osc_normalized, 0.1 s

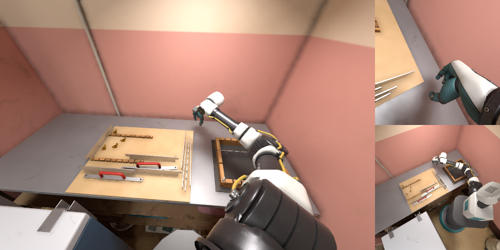R 479 -594 115, 2 -3 -100, 97 -25 2, 24, tips 15 18 125, 15 71 125, 6 43 74, -10 40 66, -22 39 59. Base. Head -45 38. Camera 66 -68 630, 53 -56 -64, -71 -70 2

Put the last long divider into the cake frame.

[0.009, 0.043, -0.003, 0.005, 0.004, 0.120, 0.78, -0.006, 0.025, 0.000, 0.000, -0.016, 0.000, 0.000, 0.000, 0.000, 0.000, 0.000, 0.000, 0.000, 0.000, 0.000, 0.000, 0.000, 0.000, 0.000, 0.000]
